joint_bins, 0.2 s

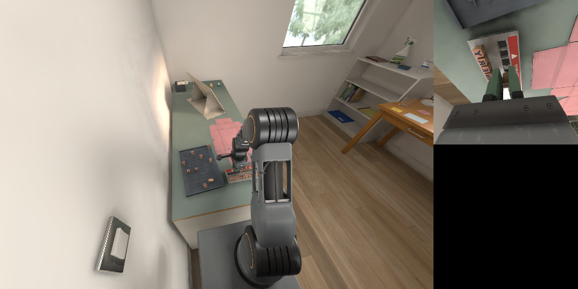R joints 8 33 116 0 31 -98, 462 -54 69, 0 0 -100, 100 1 0, 14. Torso joints 517. Base. Head -11 46. Camera 19 150 746, 68 -14 -72, -20 -98 0

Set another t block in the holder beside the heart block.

128 133 127 128 123 128 24 128 128 128 128 128 128
